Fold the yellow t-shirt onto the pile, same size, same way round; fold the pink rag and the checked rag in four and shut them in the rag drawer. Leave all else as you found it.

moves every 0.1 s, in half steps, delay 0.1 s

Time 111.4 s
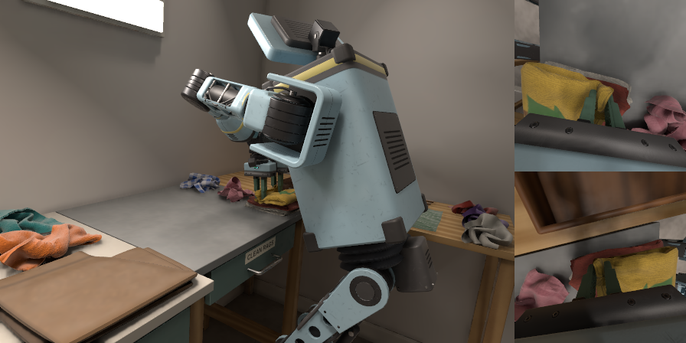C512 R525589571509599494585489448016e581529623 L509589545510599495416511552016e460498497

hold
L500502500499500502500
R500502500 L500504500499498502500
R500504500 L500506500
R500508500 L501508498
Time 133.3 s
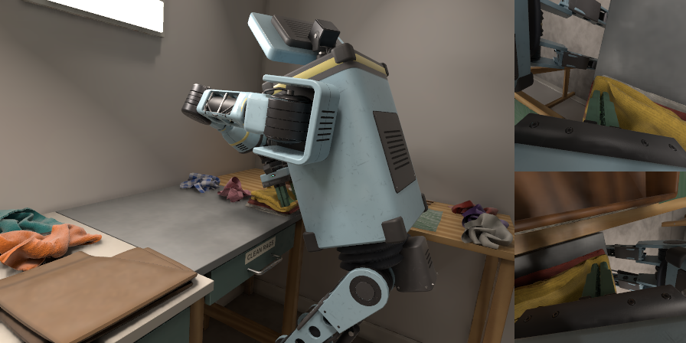C512 R547590555535591478578459452004e583534621 L532590531535591479422541548004e459507498

R495456505 L495456503
R492452506 L492452506
R490454508 L490454506e494474490
R485456510499500502500 L485456508e496472491
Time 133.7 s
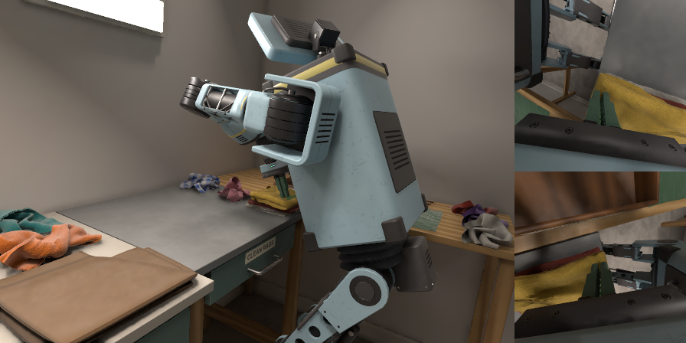C512 R546581556534592479578460452004e582530622 L531581532534592479422540548004e458502496

R480460513501500502500 L480460513501500502500
R475464516501500502500 L474462518
R470468519503500505500 L470468521503500503500
R468474520503500505500 L467474522503500505500
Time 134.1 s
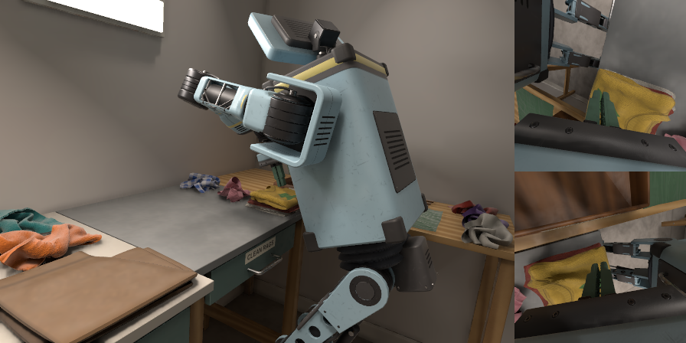C512 R542572559533592480578461452004e580525623 L527572535533592479421539548004e457497494

R467478522503500505500 L468478520502500507500
R472484519503500503500 L472484519503500505500
R477490517503500503500 L477490517
R485496508501500502500 L487496509501500502500
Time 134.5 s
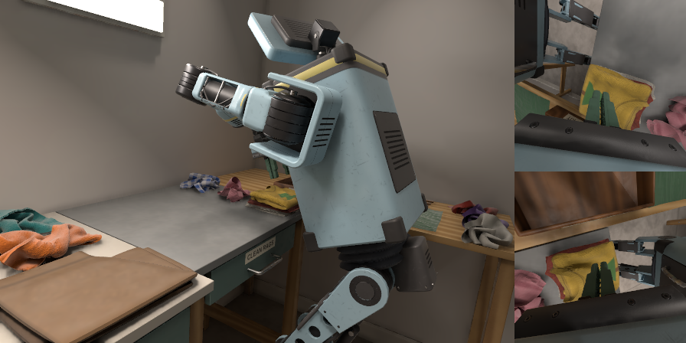C512 R535567563530594482580465451004e578523623 L520567539530594481420535549004e456494492

L495498503
hold
hold
R494498500503504503520 L493498494502500501536e498488493
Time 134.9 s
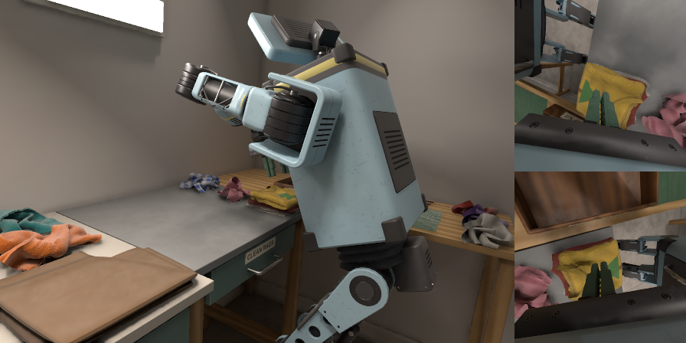C512 R533567564529594482580466451004e577522623 L518567540529594482420534549004e456494492

R484496500505510505500 L487496488504500501500
R478494498506512508500 L481494485507500504500
R475494500508514510500 L479494484507500504500
R473494501507516512500 L476492483507500504500
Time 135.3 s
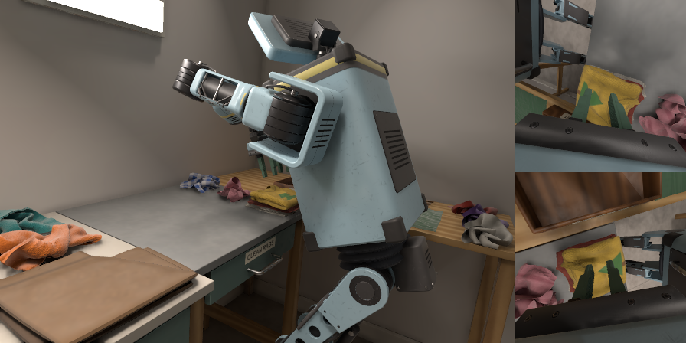C512 R530566564524596484578471445024e576522623 L516566538527595485419531550038e454491489

R471494500509518513500 L472490480509500505500
R468494498509520513500e486486498 L471490476509500505500
R466494497511522513500 L469490475509500505500
R466496497511524513500 L466488474511500505500
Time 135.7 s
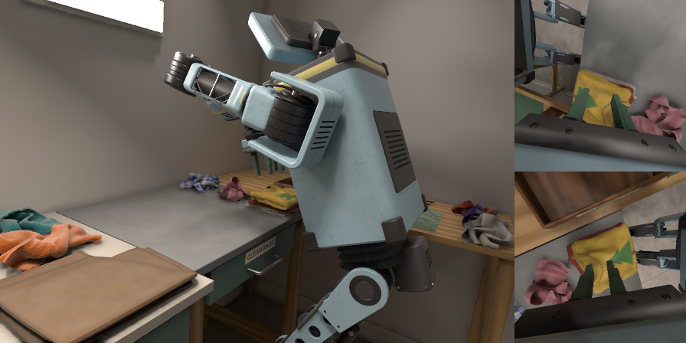C512 R524565564513598487572481434024e574520623 L510564534524597491418525552040e450488482

R466500495508526515500 L464488472511500505500e482478452
R466502495507528512500 L464488472511500507500
R465504493506530510500 L462488471512500507500
R465506491504532509500 L462490471513500506500
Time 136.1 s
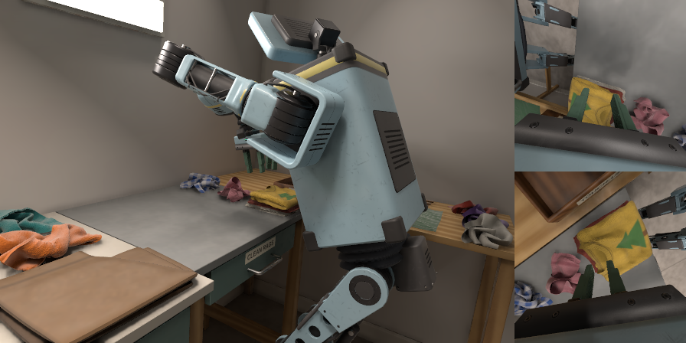C512 R517564563502600492559493420024e570519622 L503561528520598499417517554040e446483471

R466508489504534509500 L460488471513500506500
R468512489504534509500 L459488468514500502500
R468514489504534509500 L459488468516500496500
R468514489504534507500 L461488469517500492500e479512407
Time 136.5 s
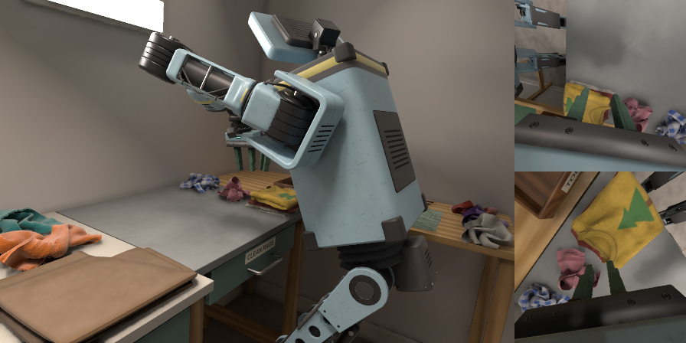C512 R509566561493600496538499407024e565520620 L494559521517598509417509555040e441482457

R468516489504532507500e470506490 L461488469517500492500
R470516490504532509500 L460488471519500493500
R472516490504532509500 L460488471519500493500
R473522491500530506500 L463494469517502492500
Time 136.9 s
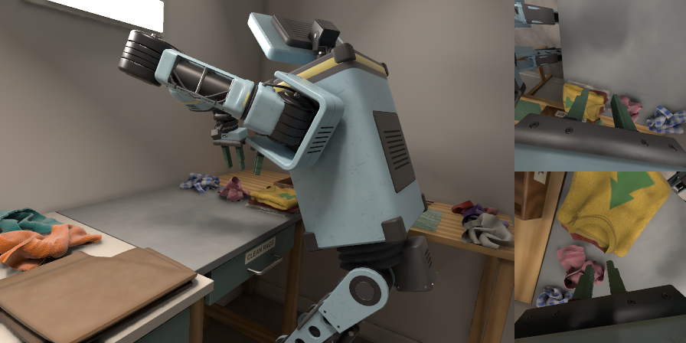C512 R502569559486599501514503401024e559522618 L486556515522595523417506556040e438486436

R475518493500526508500 L464492474516500494500
R477522494500522508500 L465490476514500493500
R479526494498520506500 L467490475514500493500
R481528495497518505500 L469492475514500493500
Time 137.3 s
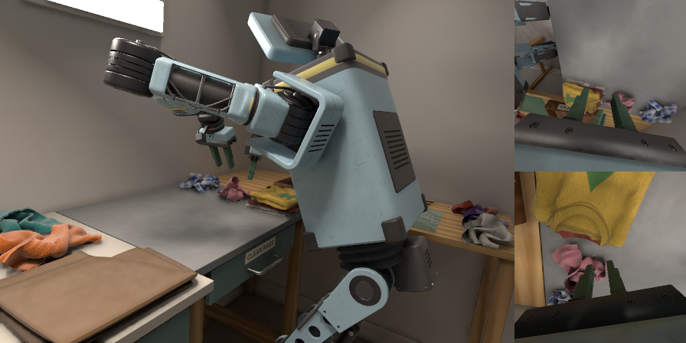C512 R497574557481598505493504400024e554525616 L478554509527590534418503557040e438493418

R483526495498516506500 L471494478512500495500
R485526496498514506500 L474494481512500495500
R486524496499512504500 L476494483509500496500
R488522497499512504500 L479494486509500496500
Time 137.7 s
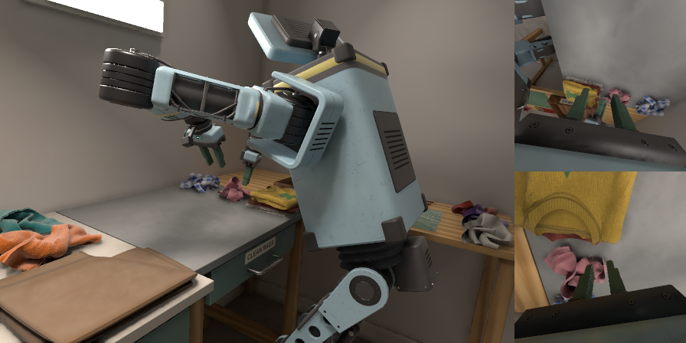C512 R493579556478597506481501402024e553530614 L472553504531585543418501557040e442499405

R490518497499510504500 L485496488507500496500
R496512499 L492500492
R498504501
L499500502
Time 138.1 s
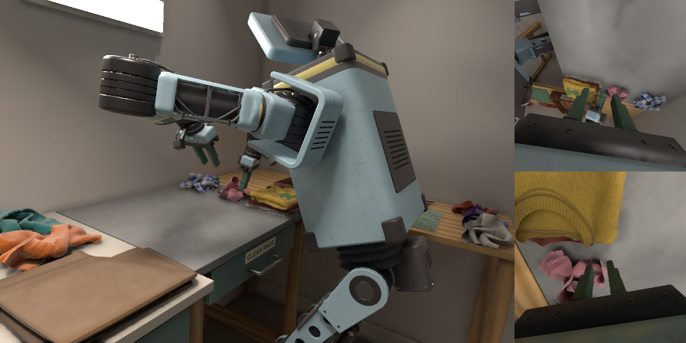C512 R491583555477597507474500403024e552533613 L468552501533582547418500558040e444502399

hold
hold
hold
R498508499
R496518501
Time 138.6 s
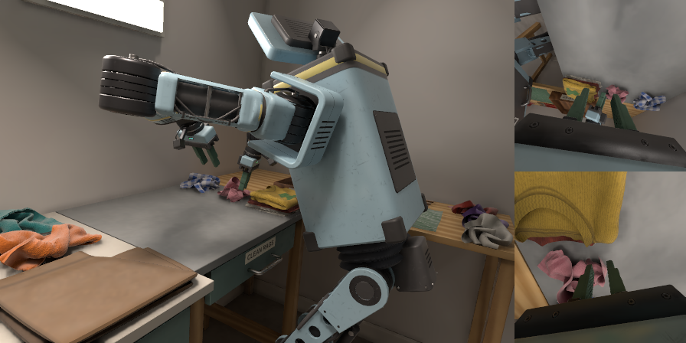C512 R491583555476597507474500403024e552533613 L468552501533582547418500558040e444502399

R494528500e499508498
R491532502
R491534502
R493534502498502499500
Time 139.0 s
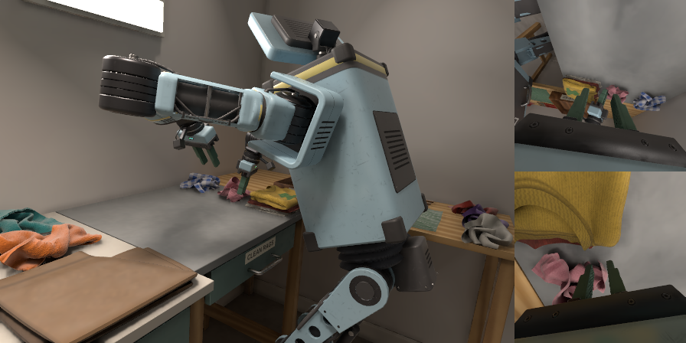C512 R489589556476597507474500403024e552535612 L468552501533582547418500558040e444502399

R493528502
R496522501500500500500
R498514499
hold
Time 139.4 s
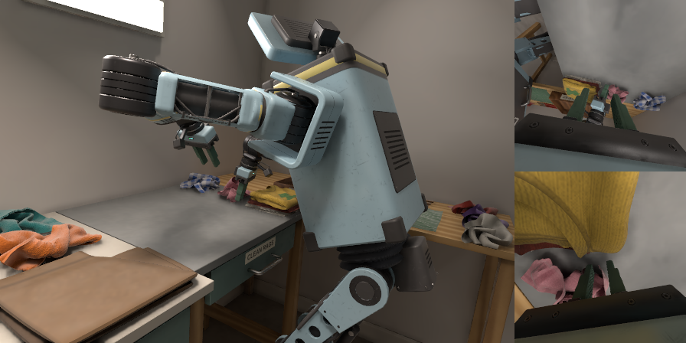C512 R488595556477597506474500404024e552538611 L468552501533582547418500558040e444502399

hold
hold
R491500502
R484502504
hold
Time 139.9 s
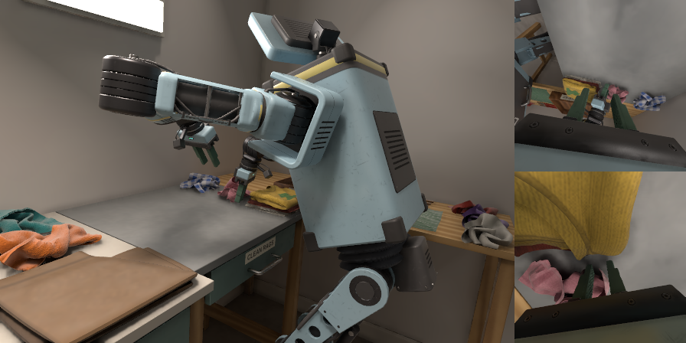C512 R487596556477597506474500403024e552538611 L468552501533582547418500558040e444502399

hold
R500500500
hold
R500500500500500500493
hold
R500500500
hold
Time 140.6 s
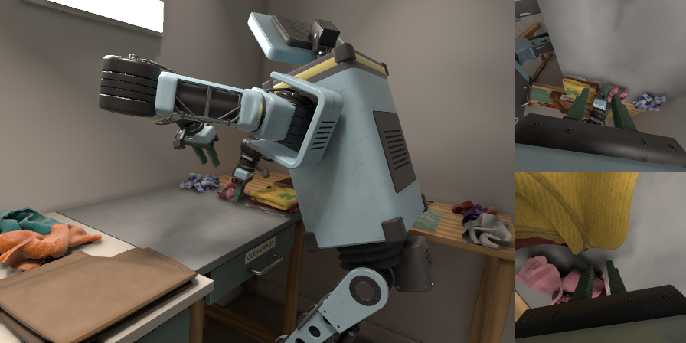C512 R486596556477597506474500403024e551538610 L468552501533582547418500558040e444502399

hold
R500500500500500500493
hold
R500500500500500500497
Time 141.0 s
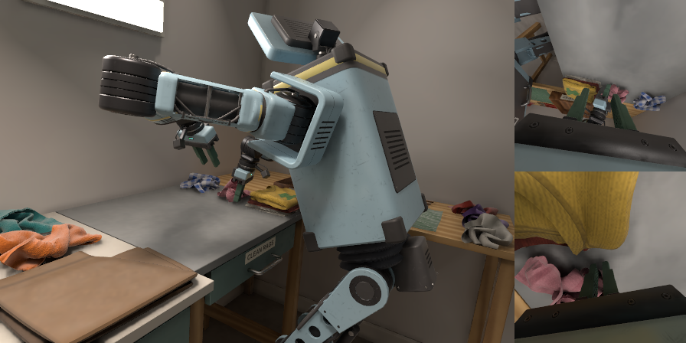C512 R486596556477597506474500403010e551538610 L468552501533582547418500558040e444502399

hold
R500500500500500500497
hold
hold
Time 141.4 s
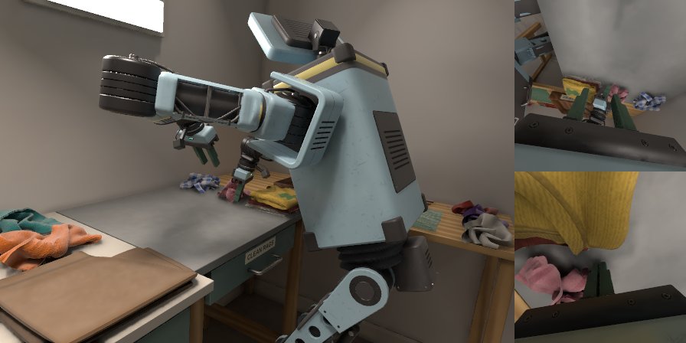C512 R486596556477597506474500404002e551538610 L468552501533582547418500558040e444502399

hold
hold
R500500500500500500504
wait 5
R495490503500498500500
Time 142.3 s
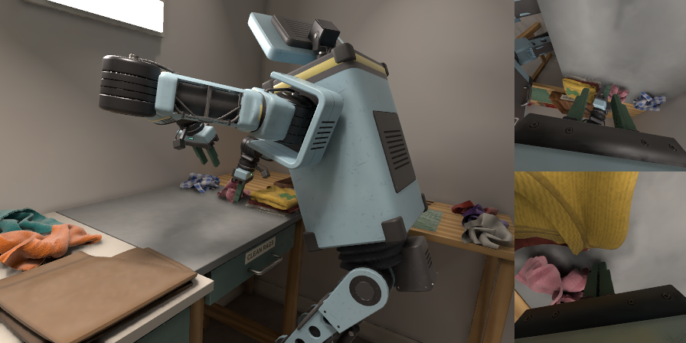C512 R486596556477597506474500404002e551538610 L468552501533582547418500558040e444502399

R490478506501496498500
R488470507501494498500
R488466507501494498500
R488462507501492498500e491470504
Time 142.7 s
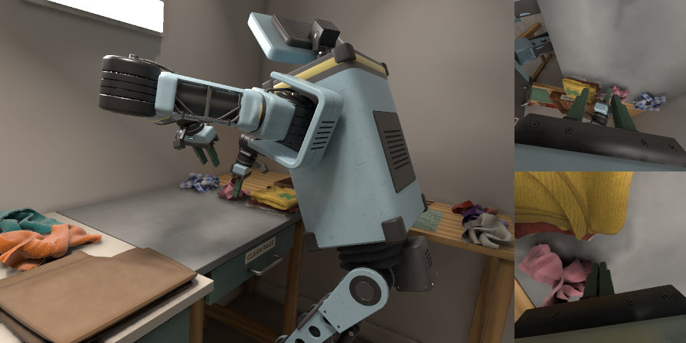C512 R484591558477597506477500403002e550536610 L468552501533582547418500558040e444502399

R484456506501492498500
R484452506499492498500
R484450506499490498500
R484446506501488498500
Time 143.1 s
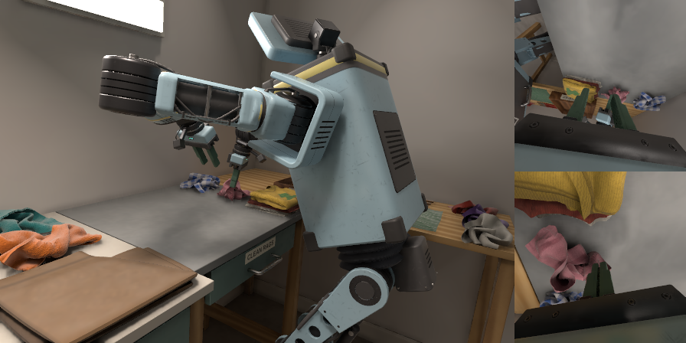C512 R480581559479598504483500402002e548530611 L468552501533582547418500558040e444502399

R485444502501486498500
R485440502501480498500
R484438500501474498500
R484438498499470498500
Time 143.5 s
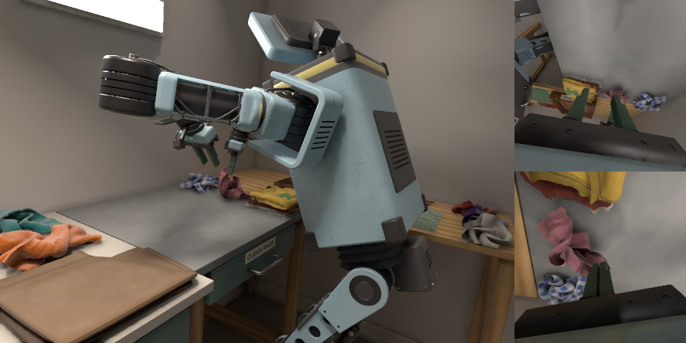C512 R477569560480598502496501400002e546524611 L468552501533582547418500558040e444502399

R483434495499470498500
R483434493501470498500e483458493
R484434491501470498500
R486434490499470498500
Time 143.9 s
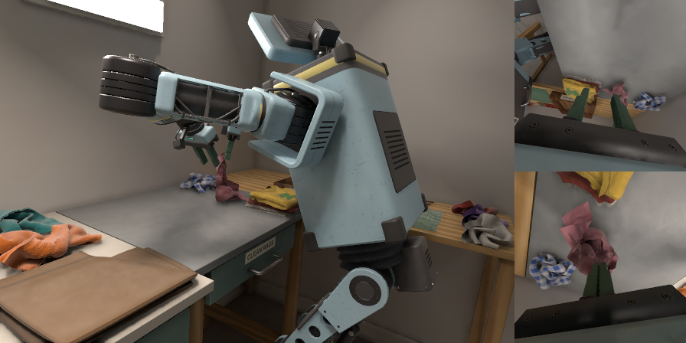C512 R474554558482598497518501402002e542516610 L468552501533582547418500558040e444502399

R486434490499470498500
R490436489500472500500
R493438486499474502500
R495440486499474502500
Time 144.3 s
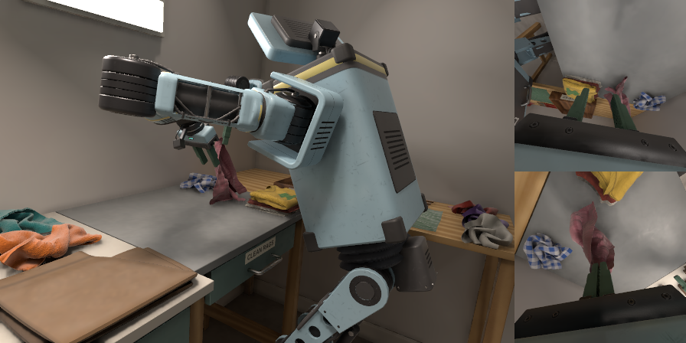C512 R472540556484598493539500408002e539509607 L468552501533582547418500558040e444502399

R496442484499476502500
R498444483499478502500
R500448484498478501500
R502450484498478501500e494470490
